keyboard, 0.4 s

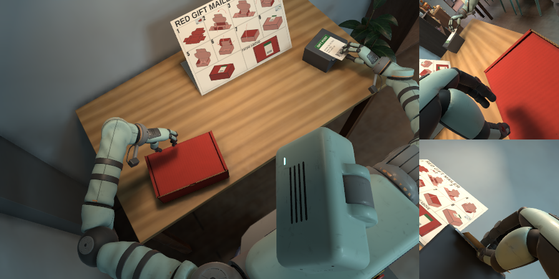R 380 954 766, -65 50 57, -38 -87 33, 0, tips 13 37 102, 17 47 104, 3 48 104. L -246 891 401, -1 100 -1, -88 -1 -47, 33, tips 13 -16 104, 18 -62 105, 3 -62 105. Base. Camera 1811, -11 90 42, 99 12 0

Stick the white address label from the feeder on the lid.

R> d1 r10 s1 index 0 -1 0 middle 0 -1 -1 L> x1
